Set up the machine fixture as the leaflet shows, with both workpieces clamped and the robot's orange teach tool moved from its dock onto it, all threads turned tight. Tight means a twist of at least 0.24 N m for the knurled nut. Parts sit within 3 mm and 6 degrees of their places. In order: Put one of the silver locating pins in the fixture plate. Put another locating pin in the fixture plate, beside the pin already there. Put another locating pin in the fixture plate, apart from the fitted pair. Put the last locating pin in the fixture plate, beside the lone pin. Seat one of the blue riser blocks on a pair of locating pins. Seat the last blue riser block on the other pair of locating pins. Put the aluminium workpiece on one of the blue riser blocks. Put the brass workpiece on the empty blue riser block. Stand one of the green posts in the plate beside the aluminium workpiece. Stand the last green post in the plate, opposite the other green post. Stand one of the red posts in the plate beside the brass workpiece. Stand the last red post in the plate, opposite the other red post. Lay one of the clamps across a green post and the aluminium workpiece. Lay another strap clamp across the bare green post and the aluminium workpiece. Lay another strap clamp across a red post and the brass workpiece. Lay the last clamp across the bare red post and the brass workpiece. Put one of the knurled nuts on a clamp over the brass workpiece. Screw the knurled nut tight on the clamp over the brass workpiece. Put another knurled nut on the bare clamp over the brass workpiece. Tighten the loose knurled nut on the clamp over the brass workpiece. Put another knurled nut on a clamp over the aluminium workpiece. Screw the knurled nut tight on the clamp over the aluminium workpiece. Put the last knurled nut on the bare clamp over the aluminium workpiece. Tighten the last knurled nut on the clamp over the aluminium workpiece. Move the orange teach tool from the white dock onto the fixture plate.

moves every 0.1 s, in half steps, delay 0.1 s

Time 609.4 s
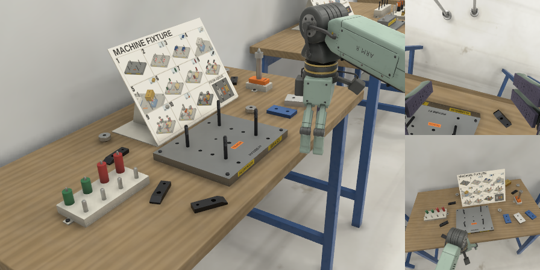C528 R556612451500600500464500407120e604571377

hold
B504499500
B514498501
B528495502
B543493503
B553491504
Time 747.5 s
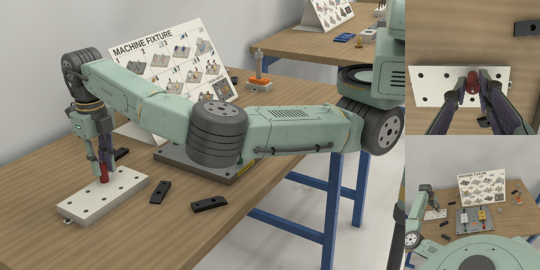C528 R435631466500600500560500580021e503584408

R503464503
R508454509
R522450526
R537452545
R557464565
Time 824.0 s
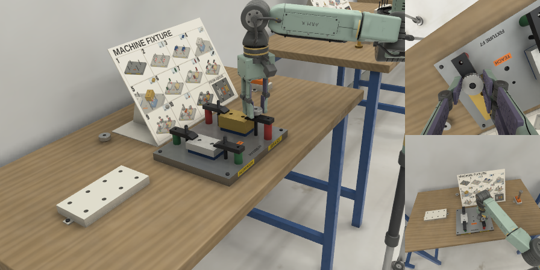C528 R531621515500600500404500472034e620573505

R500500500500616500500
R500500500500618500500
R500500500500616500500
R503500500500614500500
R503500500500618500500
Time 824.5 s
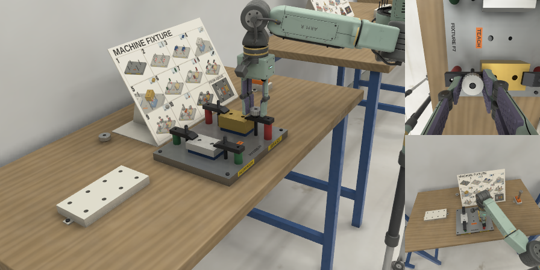C528 R531621515499600500434500575034e619579503

R503500500500618500500e500498500
R503500500500614497500
R503500500499616499500
R501500499499616499500e497504500
R501500499500616500500e504490502
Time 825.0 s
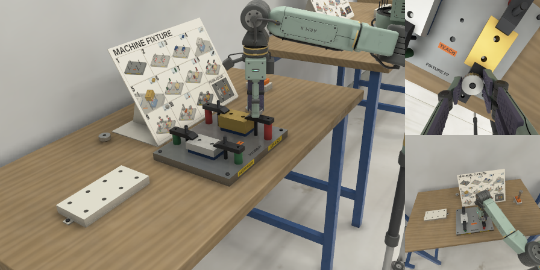C528 R531621516499600500523500597034e619580503

R503500497499614499500
R503500497499618499500
R503500497499616499500e497502500
R503500497500614500500e504488502
R503500497499614499500
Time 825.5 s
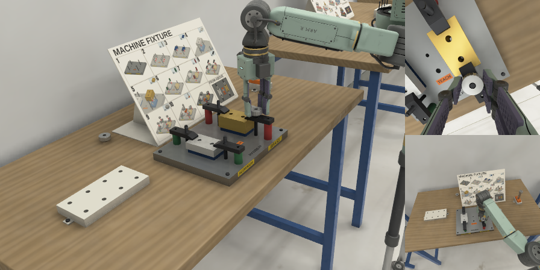C528 R531621516500600500595500530034e619580503

R502500496499616499500
R500500497499616499500e500504500
R500500497500618500500e503486503
R500500497499616501500
R500500497499606501500
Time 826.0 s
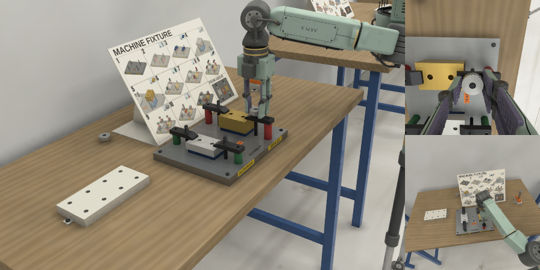C528 R531621516500600501574500433034e619580503

R500500497500592500500
R500500497500560500500
R500500497500526500500
hold
hold
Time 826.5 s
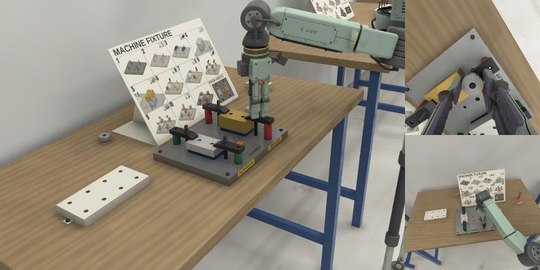C528 R531621516500600501527500404034e618582503

R500500497499498501510
R500500497499498501508
hold
hold
R499500501500498500500
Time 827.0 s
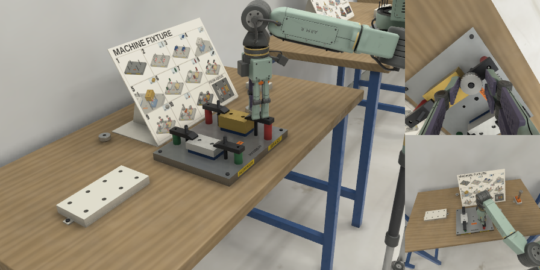C528 R531621515499600500527500404042e619582502

R500500500500472500500
R500500500500438500500
R500500500500408500500
R500500500500394500500
R500500500500388500500
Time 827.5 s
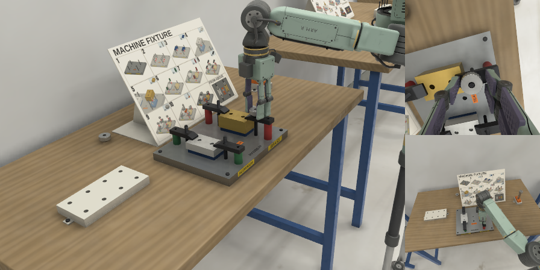C528 R531621515500600500569500428042e619580503

R500500500500386500500
R500500500501386501500
R500500500501386501500e507472507
R501500499500382500500
R500498500500382500500
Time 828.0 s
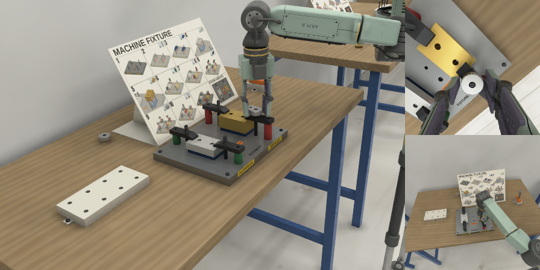C528 R531621515500600500598500522042e620575504

R500500500501384501500e503490503
R500500500501382501500e500504497
R500500500500384500500
R500500500500386500500e501496501
R500500500500386500500e499506499
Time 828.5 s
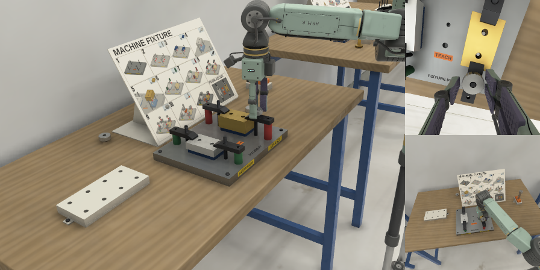C528 R531621515500600500529500596042e621571505

R500498500500384500500
R500500500500386500500e499504499
R500500500500384500500e501504499
R500500500500382500500
R500500500500384500500e500500500
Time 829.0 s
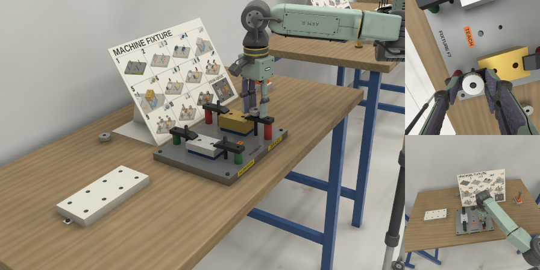C528 R531621515500600500433500574042e621572505

R501500501500384500500e500506497
R500502500500386500500
R500500500500384500500e500500500
R500498500500386500500e499506499
R500500500500394500500
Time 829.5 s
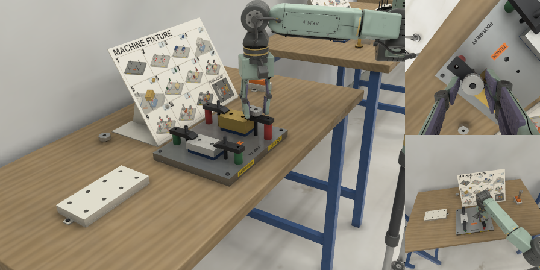C528 R532621515500600500402500480042e621571505

R500500500500406500500e501496501
R500500500500438500500
hold
R500500500500494500500
R500500500500500500489
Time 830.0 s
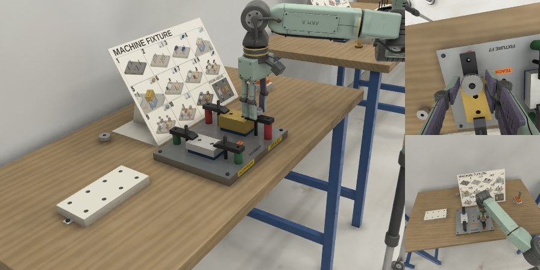C528 R531621515500600500428500430042e621571505

hold
R500500500
hold
R500500500500502500500
R500500500500528500500
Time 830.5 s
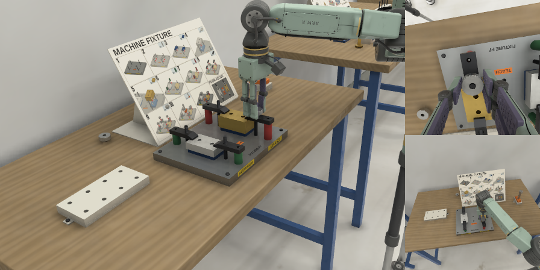C528 R532621515500600500428500431034e621571505

R500500500500562500496
R500500500500590500500
R500500500500608500500
R500500500500612500500
R500500500500618500500
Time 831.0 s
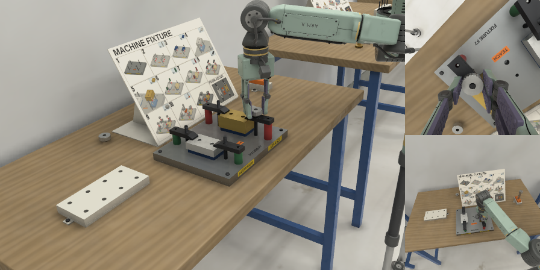C528 R531621515500600500400500492034e620574504

R501500501500616500500
R501500501500616500500e496528493
R503500500501618499500
R503500500501616499500e500502500
R503500500500616500500
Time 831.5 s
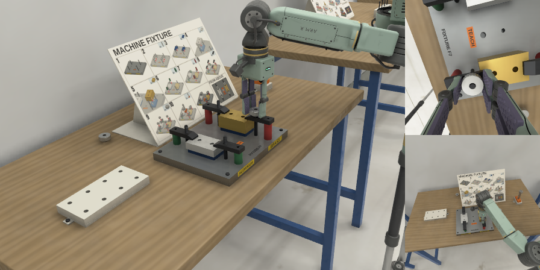C528 R531621515500600500442500582034e619580503

R503500500500618500500e500500500
R503500500499616499500
R504500499499616499500e501492501
R503500497499616499500e500486503
R503500497499616499500
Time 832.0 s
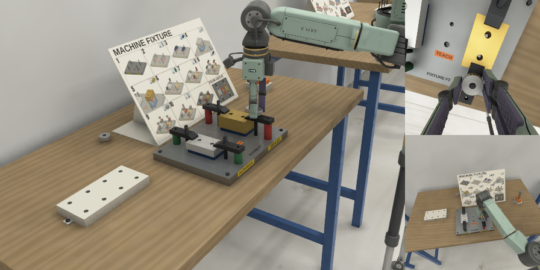C528 R531621516499600500542500591034e619580503

R503500497499614499500
R503500497499616499500e499496501
R503500497499618499500e504492502
R502500496499614499500
R502500496499618499500
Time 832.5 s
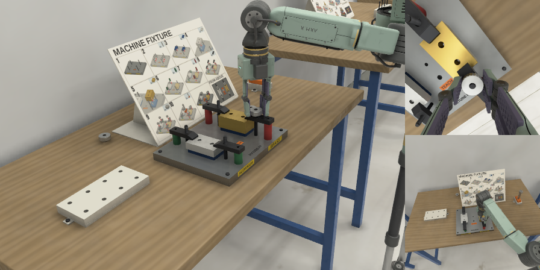C528 R531621516500600500599500510034e619579503

R502500496500616500500e501494501
R500500497500616500500e503486503
R500500497499616501500
R500500497499608501500
R500500497499596501500
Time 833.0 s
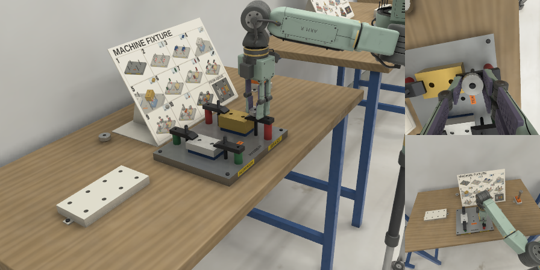C528 R532622516500600500560501420034e619580503

R500500497499562499500
R500500497499526499500
hold
hold
R500500497499498501510
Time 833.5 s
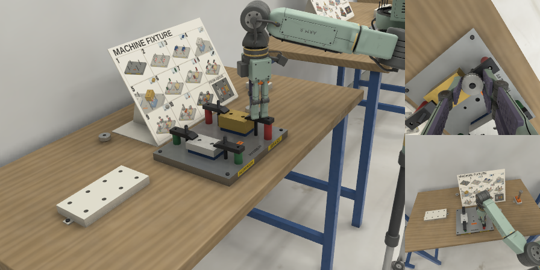C528 R532622516500600500526500404034e618582503

R499500499499498501508
R499500499
hold
R500500500500498500500
R500500500500472500500
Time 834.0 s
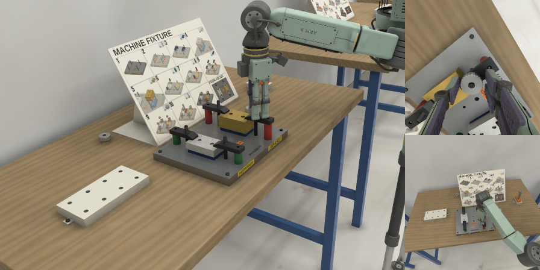C528 R531622515500600500527500404042e618582502

R500500500500438500500
R500500500500412500500
R500500500500396500500
R500500500500390500500
R500500500501390501500
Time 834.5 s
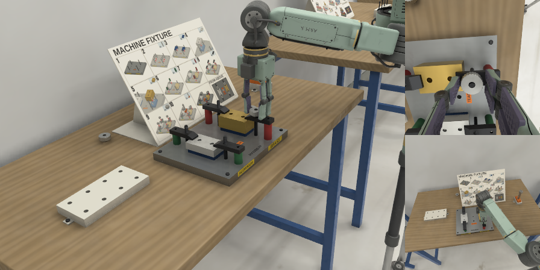C528 R531622515500600500581500442042e619580503

R500500500500386500500e508474506
R500498500500386500500
R500500500500388500500
R500500500501386501500
R501500499500388500500
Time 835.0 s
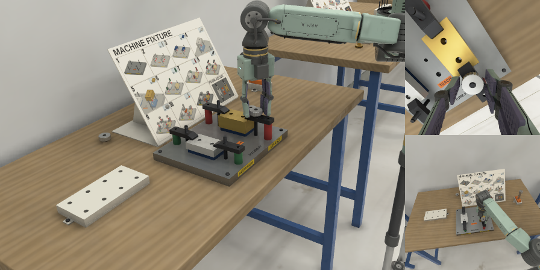C528 R531622515500600500593500537042e620574504

R500498500500386500500e501494501
R500500500500386500500e501502499
R500500500500388500500
R501500499500388500500e503500500
R500500500500390500500e499506499
